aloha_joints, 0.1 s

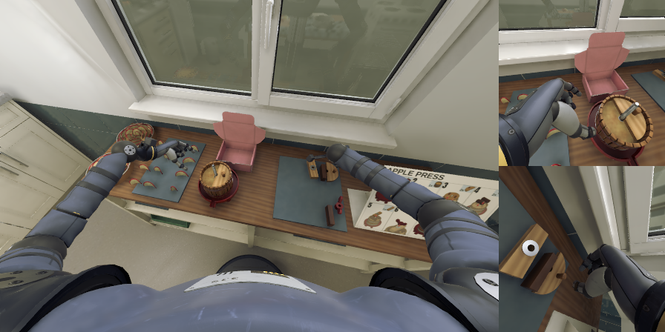R joints 40 45 -61 79 10 -68 46, 591 -417 106, -9 -49 -87, 98 -19 0, 12, tips 15 27 125, 15 66 126, 7 43 74, -10 40 66, -21 39 60. L joints 18 48 -22 90 82 -51 9, 545 262 188, -9 -60 -79, -99 12 2, 51, tips 15 -1 125, 15 -92 125, 6 -43 75, -10 -40 66, -22 -39 59. Torso joints 812. Base. Camera 122 1 752, 57 1 -82, 1 -100 0
[0.307, 0.840, -0.380, 1.572, 1.432, -0.887, 0.166, 0.54, 0.015, -0.001, 0.125, 0.015, -0.092, 0.125, 0.006, -0.043, 0.075, -0.010, -0.040, 0.066, -0.022, -0.039, 0.059, 0.705, 0.786, -1.068, 1.383, 0.182, -1.189, 0.809, 0.13, 0.015, 0.027, 0.125, 0.015, 0.066, 0.126, 0.007, 0.043, 0.074, -0.010, 0.040, 0.066, -0.021, 0.039, 0.060, 0.812, 0.000, 0.000, 0.000]

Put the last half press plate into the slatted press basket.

[0.308, 0.839, -0.380, 1.572, 1.431, -0.887, 0.166, 0.54, 0.015, -0.001, 0.125, 0.015, -0.093, 0.125, 0.006, -0.043, 0.075, -0.010, -0.040, 0.066, -0.021, -0.039, 0.059, 0.684, 0.768, -1.071, 1.315, 0.160, -1.128, 0.822, 0.16, 0.015, 0.025, 0.124, 0.015, 0.068, 0.126, 0.007, 0.043, 0.074, -0.010, 0.040, 0.065, -0.021, 0.039, 0.060, 0.812, 0.000, 0.000, 0.000]
